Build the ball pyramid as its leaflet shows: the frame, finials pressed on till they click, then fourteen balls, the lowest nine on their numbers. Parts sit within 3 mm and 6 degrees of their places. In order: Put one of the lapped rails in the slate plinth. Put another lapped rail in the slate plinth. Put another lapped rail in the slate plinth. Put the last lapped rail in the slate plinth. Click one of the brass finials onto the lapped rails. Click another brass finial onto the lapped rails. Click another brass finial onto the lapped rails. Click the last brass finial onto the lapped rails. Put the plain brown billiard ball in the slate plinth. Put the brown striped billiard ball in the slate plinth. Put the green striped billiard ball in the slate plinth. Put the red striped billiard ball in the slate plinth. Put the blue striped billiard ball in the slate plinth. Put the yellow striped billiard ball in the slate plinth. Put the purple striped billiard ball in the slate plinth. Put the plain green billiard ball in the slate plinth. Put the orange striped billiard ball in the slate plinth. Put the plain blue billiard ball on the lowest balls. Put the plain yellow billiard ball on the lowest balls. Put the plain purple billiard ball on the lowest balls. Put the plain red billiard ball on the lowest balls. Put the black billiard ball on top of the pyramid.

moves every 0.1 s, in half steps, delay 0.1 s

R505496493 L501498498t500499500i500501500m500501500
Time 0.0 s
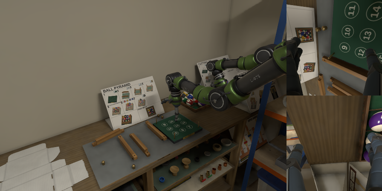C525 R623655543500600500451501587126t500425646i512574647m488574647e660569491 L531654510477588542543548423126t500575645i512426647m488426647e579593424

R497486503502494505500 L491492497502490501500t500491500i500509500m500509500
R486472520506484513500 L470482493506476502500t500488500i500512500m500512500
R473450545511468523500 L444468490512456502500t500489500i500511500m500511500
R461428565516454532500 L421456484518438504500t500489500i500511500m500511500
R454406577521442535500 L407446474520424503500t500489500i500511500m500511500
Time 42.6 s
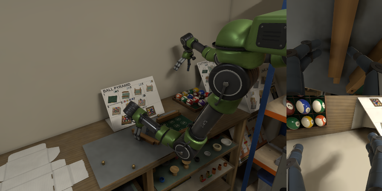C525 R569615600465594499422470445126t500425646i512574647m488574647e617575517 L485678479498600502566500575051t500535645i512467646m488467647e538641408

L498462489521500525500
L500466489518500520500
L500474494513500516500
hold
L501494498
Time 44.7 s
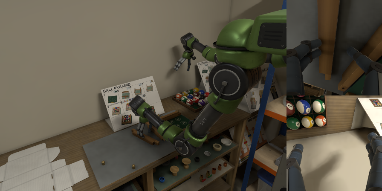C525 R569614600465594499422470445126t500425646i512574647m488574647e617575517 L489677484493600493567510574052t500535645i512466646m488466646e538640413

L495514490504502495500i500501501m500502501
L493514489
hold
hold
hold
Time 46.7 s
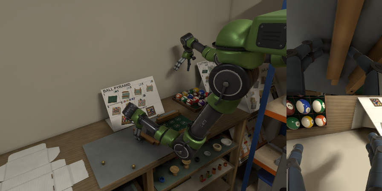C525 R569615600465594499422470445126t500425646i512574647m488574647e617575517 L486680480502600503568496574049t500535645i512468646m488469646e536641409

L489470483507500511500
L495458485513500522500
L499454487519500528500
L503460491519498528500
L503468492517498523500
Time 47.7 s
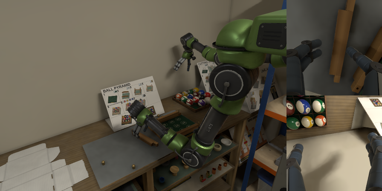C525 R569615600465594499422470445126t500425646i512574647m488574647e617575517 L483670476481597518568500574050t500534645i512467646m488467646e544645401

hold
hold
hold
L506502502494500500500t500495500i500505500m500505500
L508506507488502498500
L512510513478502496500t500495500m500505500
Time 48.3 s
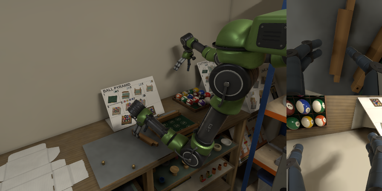C525 R569615600465594499422470445126t500425646i512574647m488574647e617575517 L483670476481597516568501573046t500532645i512469646m488469646e544645401

L515512516472504496500t500495500i500505500m500505500
L518516520468504495500t500495500i500505500m500505500
L518516520468502495500t500494498i500505499m500505499
L515518516472502496500t500498500i500502500m500502500
L511518510477500498500t500495499i500504499m500504499
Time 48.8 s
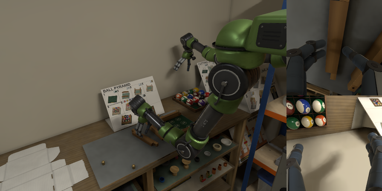C525 R569615600465594499422470445126t500425646i512574647m488574647e617575517 L486673480485599497570513571033t500525645i512475646m488476646e540642409

L507518505t500502501i500499501m500499501
L504518500t500501501i500500501
L503516499
L501516498m500499500
L498518495
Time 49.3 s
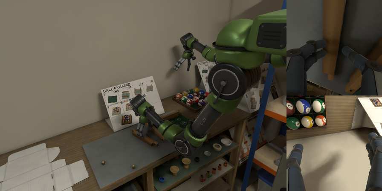C525 R569615600465594499422470445126t500425646i512574647m488574647e617575517 L488677481485598487570520569032t500525646i512476647m488476646e539640413

L493518491
L490518488504500495500m500500501
L487518484505500491500
L485518482509500488500i500498502
L484520481509502488500i500496502m500496503
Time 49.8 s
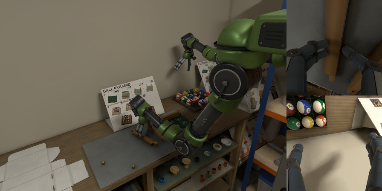C525 R570615600465594499422470445126t500425646i512574647m488574647e617575517 L486677480487598488570518569029t500525646i512479645m488479645e538640413

L485520482508502490500m500496503
L484506486m500499501
L487498483i500501500m500501499
L489498483
L489498483t500501500
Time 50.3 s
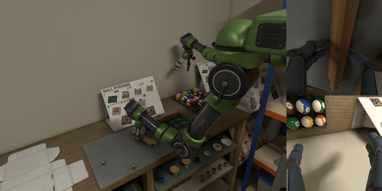C525 R569615601465594499422470445126t500425646i512574647m488574647e617575517 L483680476492599492571512569033t500525646i512475647m488475647e537640410

L488498485502500501500
L493494489509500503500
L500490494519500507500
L504486495526500510500
L506486496530502511500t500499500
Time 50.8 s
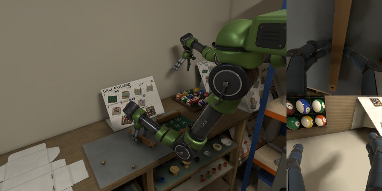C525 R569615600465594499422470445126t500425646i512574647m488574647e617575517 L481679474489599499571508570033t500526646i512476647m488476647e538641408

L506486496530502511500
L505488498528502510500
L503492499519500507500
hold
hold
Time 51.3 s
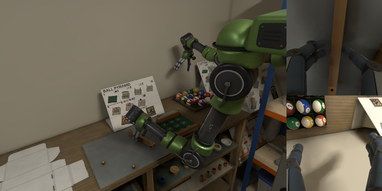C525 R569615600465594499422470445126t500425646i512574647m488574647e617575517 L482676474482597518571500570032t500525646i512476647m488476647e544645400

hold
L504502501t500495500i500506500m500508500
L506504502m500511500
Lt500495500i500506500m500505500
Lt500495500i500506500m500505500
Lt500495500i500505500m500501500
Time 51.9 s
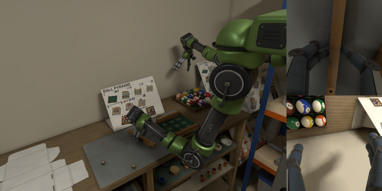C525 R569615600465594499422470445126t500425646i512574647m488574647e617575517 L482677475482597518571500570021t500520646i512481647m488483647e545645400

L503494499t500496499i500504499m500504499
L503470499t500488495i500509496m500510496
L503440499t500483492i500514494m500515494
L511406504t500485493i500512495m500513495
L526392510499502502500t500486494i500512495m500514495
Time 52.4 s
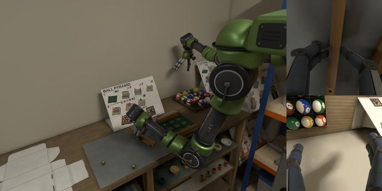C525 R569615600465594499422470445126t500425646i512574647m488574647e617575517 L482673475482597518571500570015t500516645i512485647m488484646e544645400

L561410527499506502500i500513495
L592442540499508502500t500485494m500515495
L615474551499510502500
L625490555499512502500
L627496555500512500500
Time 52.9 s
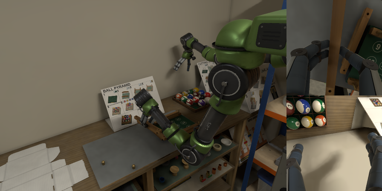C525 R569615600465594499422470445126t500425646i512574647m488574647e617575517 L496657482481596519574501567015t500516645i512485647m488485647e546644404

L625500555498512499500
L624500557500512500500
L624500557499512502500t500486494m500514494
L625498555499512502500
L625498555500512500500
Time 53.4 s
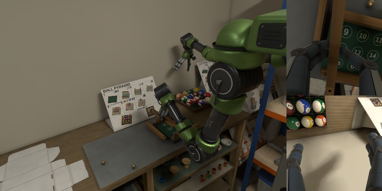C525 R569615600465594499422470445126t500425646i512574647m488574647e617575517 L521657493482596519579503561015t500516645i512485647m488485647e554645406

L624498557500512500500
L625498555500512500500
L625500555500512500500
L617506552500512500500
L586522538
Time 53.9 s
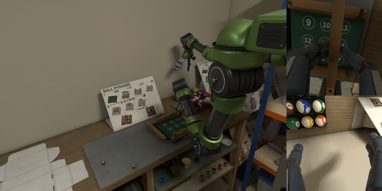C525 R569615600465594499422470445126t500425646i512574647m488574647e617575517 L551657508482596520585505553015t500516645i512485647m488485647e560644413

L552534521
L521530506
hold
L501502498502502501500
hold
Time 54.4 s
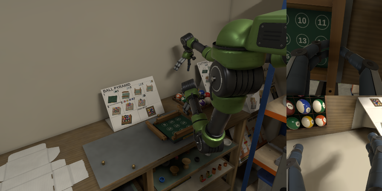C525 R569615601465594499422470445126t500425646i512574647m488574647e617575517 L563662513483596520586505550015t500516645i512485647m488485647e563643415

hold
hold
L497504497496500500500
L495508496492498504500
L495512496
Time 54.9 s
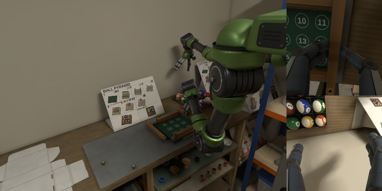C525 R569615601465594499422470445126t500425646i512574647m488574647e617575517 L563662513483596520587506549015t500516645i512485647m488485647e563643415

L497512497
L499510497
L499506497
L499506497
L498506499
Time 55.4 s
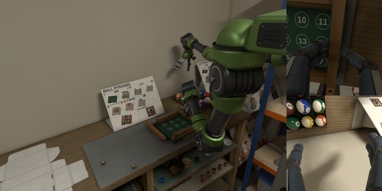C525 R569615601465594499422470445126t500425646i512574647m488574647e617575517 L562665513481597517586508550015t500516645i512485647m488485647e563643415

L499506497
L501504496
hold
hold
L501500498
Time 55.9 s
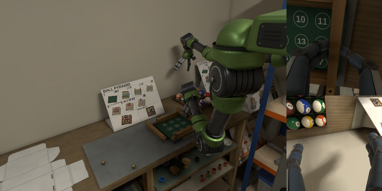C525 R569615601465594499422470445126t500425646i512574647m488574647e617575517 L562667513481597517586508550015t500517645i512485647m488485646e563643414

hold
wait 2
L501502498
L501504498
L500506500
L500506500
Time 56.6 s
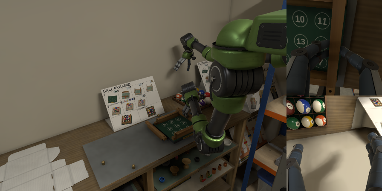C525 R569615601465594499422470445126t500425646i512574647m488574647e617575517 L562667513481597517586508550015t500517645i512485647m488485646e563644414

L501504498t500486495m500515494
L501504496
L501504496
hold
L501502498
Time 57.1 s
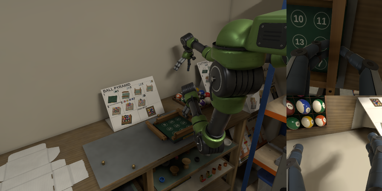C525 R569615600465594499422470445126t500425646i512574647m488574647e617575517 L562669513481597517586508550015t500517645i512485647m488485646e563644414

L501500498
hold
hold
L501502498
L499504497501500498500
L500514496
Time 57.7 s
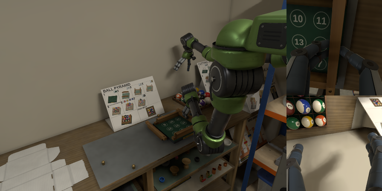C525 R569615600465594499422470445126t500425646i512574647m488574647e617575517 L562669513481597517586508550015t500517645i512485647m488485647e563644414

L500520496
L501518498
hold
hold
hold
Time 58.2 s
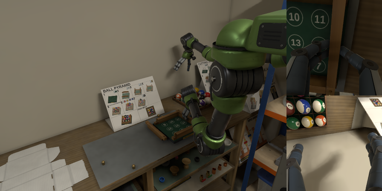C525 R569615600465594499422470445126t500425646i512574647m488574647e617575517 L562672513482597517586507550015t500517645i512485647m488485646e563644412

hold
L501500498t500493498i500506498m500507497
L501498498t500501500i500501500m500501500
Lt500502500i500498500m500499500
L501494498t500503500i500497500m500497500
L501472498t500503500i500496500m500496500
L495446496t500505500i500494500m500493500
L471430487503500497500t500504500m500495500
L439430475505500491500
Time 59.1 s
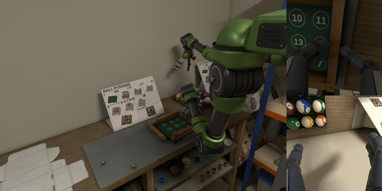C525 R569615601465594499422470445126t500425646i512574647m488574647e617575517 L562668513482597517586507550024t500521645i512480647m488480647e563644414

L409452464509500488500
L388474456509500486500
L379492451510500485500
L377498452510500485500
L377500452510500485500
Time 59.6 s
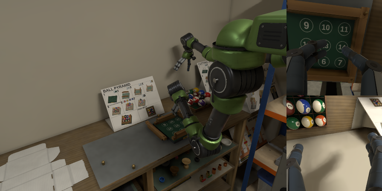C525 R569615600465594499422470445126t500425646i512574647m488574647e617575517 L543659506490597523587497550030t500524645i512477647m488477647e557644410

L377500452510500485500
L377500452510500485500
L381504454510500485500
L396524459509500486500
L416544467506500489500
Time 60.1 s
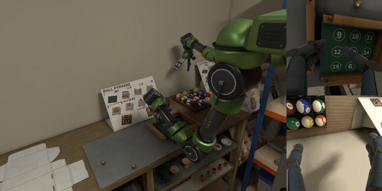C525 R569615600465594499422470445126t500425646i512574647m488574647e617575517 L516659496503595531585481549030t500524645i512477647m488477647e548644406

L451556478
L478554490501500498500
L497538497
hold
hold
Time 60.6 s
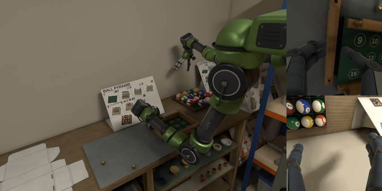C525 R569615600465594499422470445126t500425646i512574647m488574647e617575517 L505670492508594534584475548030t500524645i512477647m488477647e544644404

hold
hold
L503514499
L503530499
L503540499
L501536498
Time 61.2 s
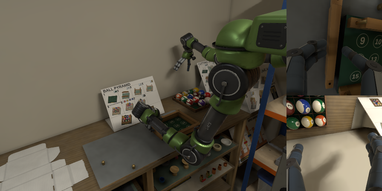C525 R569615600465594499422470445126t500425646i512574647m488574647e617575517 L505673492508594534584476548030t500524645i512477647m488477647e545644404

L501524498
hold
hold
hold
Lt500497501i500505500m500505500
Lt500491501i500506500
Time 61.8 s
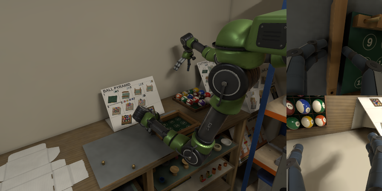C525 R569615600465594499422470445126t500425646i512574647m488574647e617575517 L505678492508594534584476548030t500524645i512477647m488477647e546645403

Lt500496500m500505500
Lt500494500i500506500m500506500
Lt500495498i500503499m500503499
Lt500487495i500508497m500509497
Lt500481491i500513494m500514494
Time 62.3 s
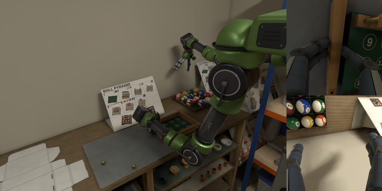C525 R569615600465594499422470445126t500425646i512574647m488574647e617575517 L505678492508594534584476548019t500518646i512483647m488482647e546645403

L503494499
L503470499t500484493i500515494m500515494
L503440499t500483493i500516493m500517493
L510406497i500517493m500518493
L523390496499500502500
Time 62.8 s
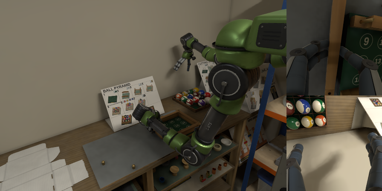C525 R569615600465594499422470445126t500425646i512574647m488574647e617575517 L505674492507594534584476548015t500515644i512483646m488482647e545644404

L557410489499500504500
L587450483496500505500
L581498483496500505500
L553526490
L523528496
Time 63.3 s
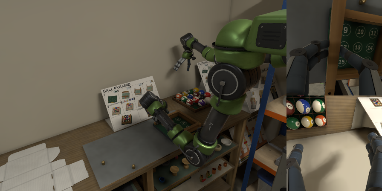C525 R569615600465594499422470445126t500425646i512574647m488574647e617575517 L515658490505594533585479548015t500515644i512483646m488483647e550646402

hold
L501504498
hold
hold
hold
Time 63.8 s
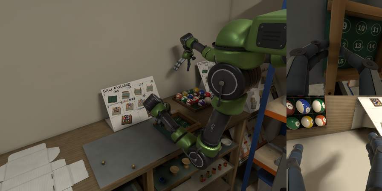C525 R569615600465594499422470445126t500425646i512574647m488574647e617575517 L519662489504595532585480548015t500515644i512483646m488483647e552646400

hold
L503502499498500506500
L504504500494500511500
L508508501493498514500
L508508501490498515500
L508510501494498511500
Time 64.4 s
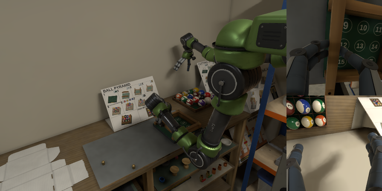C525 R569615600465594499422470445126t500425646i512574647m488574647e617575517 L520663489499596530586485549015t500515644i512483646m488483647e553646400

L504508500
L503508499
L501508498
L501506498
L501506498t500484494i500517493m500518492
